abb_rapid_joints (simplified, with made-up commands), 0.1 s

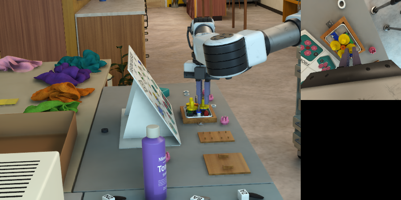R joints -19 81 94 127 99 92 17, 510 -268 60, 0 0 -100, -82 58 0, 10. Torso joints 576. Base. Camera 1008 1079 497, -23 -93 -29, -97 25 -4
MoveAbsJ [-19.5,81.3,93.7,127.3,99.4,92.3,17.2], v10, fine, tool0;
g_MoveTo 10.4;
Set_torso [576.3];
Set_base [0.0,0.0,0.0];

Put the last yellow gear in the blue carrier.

MoveAbsJ [-19.5,81.0,94.4,127.2,100.0,91.9,17.3], v40, fine, tool0;
g_MoveTo 25.4;
Set_base [-0.1,-0.2,0.0];
